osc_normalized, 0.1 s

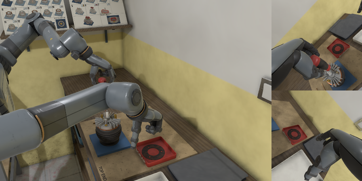R 517 -338 284, 0 1 -100, 94 35 0, 71, tips 17 -13 122, 29 105 124, 6 43 74, -13 40 66. L 487 -11 351, -2 0 -100, -97 23 2, 40, tips 17 -19 123, 26 -75 125, 6 -74 124, -13 -40 66. Base. Camera 223 -862 738, 40 81 -43, 89 -45 -2

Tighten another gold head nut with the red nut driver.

[0.000, 0.000, 0.000, 0.000, 0.000, 0.000, -0.47, 0.000, 0.000, 0.000, 0.000, 0.000, 0.000, 0.000, 0.000, 0.000, 0.000, 0.000, 0.000, -0.006, 0.001, 0.004, -0.002, -0.002, 0.352, 0.17, 0.000, 0.000, 0.000, 0.000, 0.000, 0.000, 0.000, 0.000, 0.000, 0.000, 0.000, 0.000, 0.000, 0.000, 0.000]
